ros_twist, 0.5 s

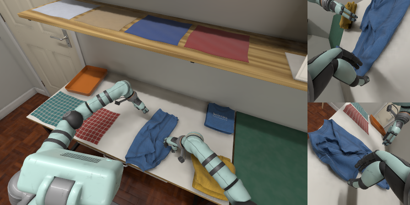R 528 -136 866, 0 0 -100, 36 93 0, 32, tips 13 17 105, 18 61 106, 4 62 105. L 679 101 898, 34 0 -94, 16 99 6, 30, tips 13 -18 104, 17 -61 105, 4 -61 105. Base. Camera 127 -168 1641, 64 22 -74, 38 -92 5

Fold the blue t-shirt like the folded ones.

right_twist: {linear: {x: -0.015, y: -0.006, z: -0.072}, angular: {x: 0.00, y: 0.00, z: 0.28}}
right_gripper: {position: 0.032}
right_thumb: {thumb_x: 0.000, thumb_y: 0.000, thumb_z: 0.000}
right_index: {index_x: 0.000, index_y: 0.000, index_z: 0.000}
right_middle: {middle_x: 0.000, middle_y: 0.000, middle_z: 0.000}
left_twist: {linear: {x: 0.000, y: 0.000, z: 0.000}, angular: {x: 0.00, y: 0.00, z: 0.00}}
left_gripper: {position: 0.030}
left_thumb: {thumb_x: 0.000, thumb_y: 0.000, thumb_z: 0.000}
left_index: {index_x: 0.000, index_y: 0.000, index_z: 0.000}
left_middle: {middle_x: 0.000, middle_y: 0.000, middle_z: 0.000}
cmd_vel: {linear: {x: 0.000, y: 0.000}, angular: {z: 0.000}}
